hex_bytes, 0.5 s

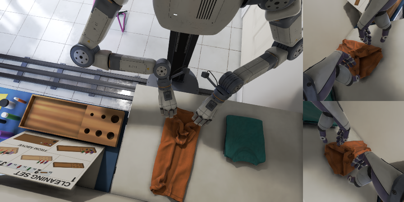R 74 828 224, 2 99 -14, 23 -14 -96, 34, tips 15 23 124, 21 71 125, 4 72 125, -12 72 121, -27 73 110. L 207 828 190, -9 99 -11, 64 14 76, 34, tips 15 -22 124, 21 -71 125, 4 -71 125, -13 -72 122, -28 -73 109. Base. Camera 893, -2 95 30, 100 2 0

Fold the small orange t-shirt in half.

8558089EA8098047CEA5B8008008008008008008008008008008008008008008007BB81A9E980E8238B8A4A800800800800800800800800800800800800800800800800800800
